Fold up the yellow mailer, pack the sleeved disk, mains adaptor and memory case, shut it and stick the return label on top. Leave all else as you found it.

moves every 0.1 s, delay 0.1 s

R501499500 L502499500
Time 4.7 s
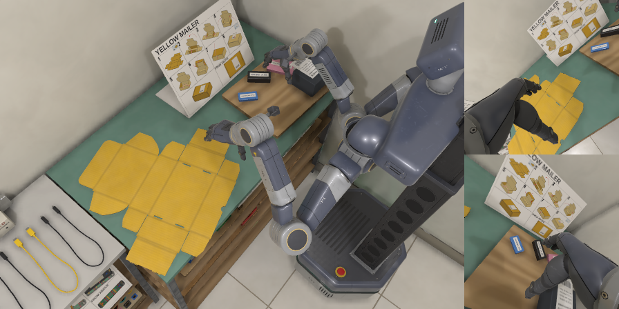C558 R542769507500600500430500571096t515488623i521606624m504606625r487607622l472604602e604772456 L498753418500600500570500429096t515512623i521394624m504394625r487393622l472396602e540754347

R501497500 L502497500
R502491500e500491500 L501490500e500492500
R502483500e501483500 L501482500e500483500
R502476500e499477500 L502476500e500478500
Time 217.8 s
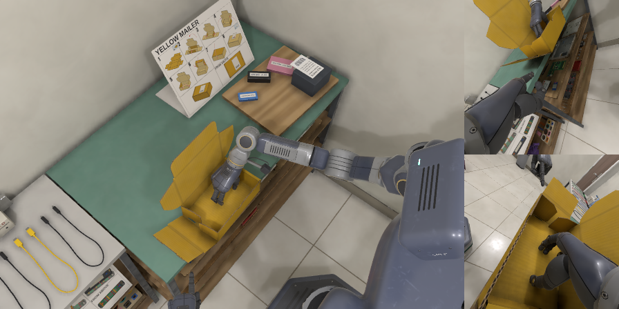C558 R496811405500600500431500427058t515511625i524584625m506582625r490541564l479539558e585763406 L469811309499599512510512401000t539416586i526357598m505460564r490463559l479463554e542782284

L471463503495515499500
L470466510495516499500
L471474519497517500500
L473482529498517500500
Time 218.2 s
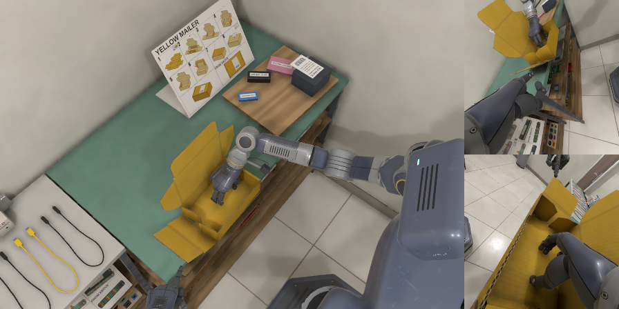C558 R496811405500600501431501427058t515510625i524584625m507582625r490541564l479539558e585763406 L456796312501600506487506401000t539416586i527356596m505460564r490463559l479463554e520777286

L474487535499518500500i500499498
L474489537500518500500
L480491529501513501500
L491495514500506501500
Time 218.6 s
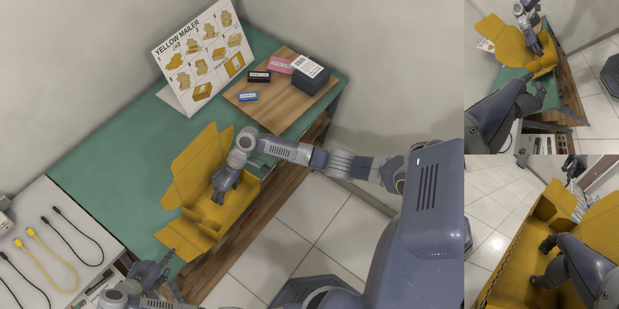C558 R496811405500600501431501427058t515510625i524584625m507582625r490541564l479539558e585763406 L445791326503600504461505408000t539416586i527357598m505460564r490463559l479463554e501766290

L499499503i500497496
hold
hold
hold
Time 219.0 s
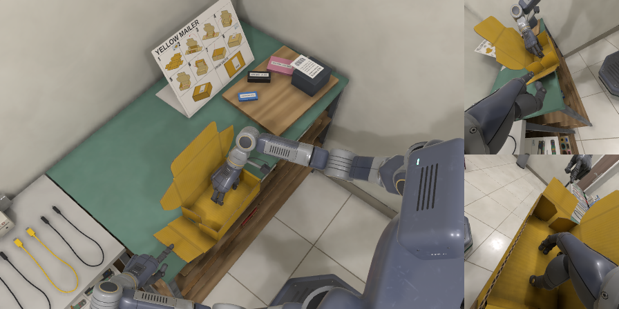C558 R496811405500600501431501427058t515510625i524584625m507582625r490541564l479539558e585763406 L443790328502600504459505409000t539416586i527356596m505460564r490463559l479463554e498763292

Li500499498
Lt502506508i500503504m500501505
Lt503530530i499515515m500501522r500499501l500499501
Lt493560539i498525521m500474553l500499502
Lt482574529i498527519m501441554r500499505
Lt476564510i498521512m501442534r500499504l500499504
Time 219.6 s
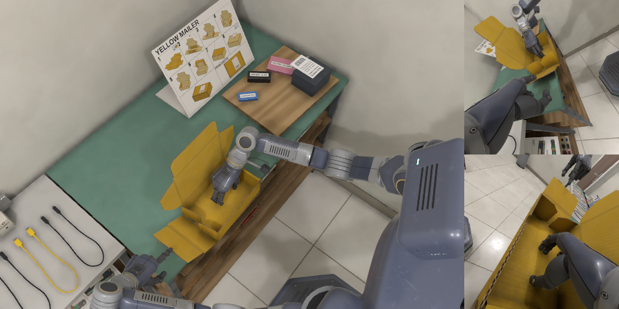C558 R496811405500600501431501427058t515510625i524584625m507582625r490541564l479539558e585763406 L443790328502600504459505409014t541444615i526370611m505460592r490462560l479462555e498763292

Lt482541498i499514507m501464509
Lt490520496m500482500r500499501
Lm500490499r500499501
Lr500499501
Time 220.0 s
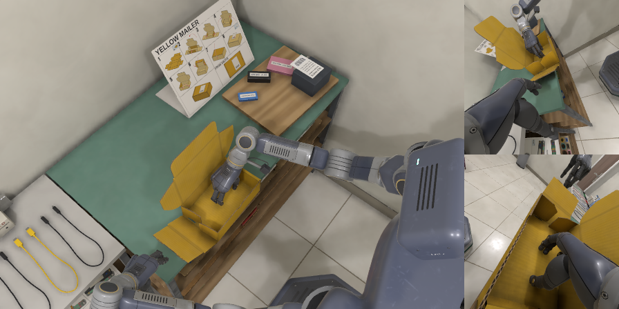C558 R496811405500600501431501427058t515510625i524584625m507582625r490541564l479539558e585763406 L443790328502600504459505409096t517509624i524394624m506400626r490461564l478461559e498764292

L501502502501500500500r500499502
L505511506502500499500
L510519512503500498500
L515510519506500497500
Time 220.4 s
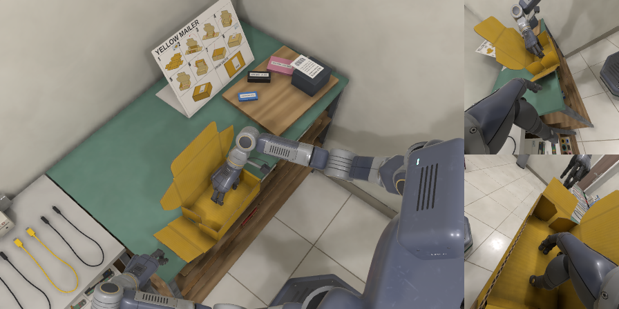C558 R496811405500600501431501427058t515510625i524584625m507582625r490541564l479539558e585763406 L444792329503600506459507409096t515512623i524396625m506394625r490460566l478461559e499764292

L518496523509500496500
L519489524511500496500
L519488524511501495500
L517488524511502495500
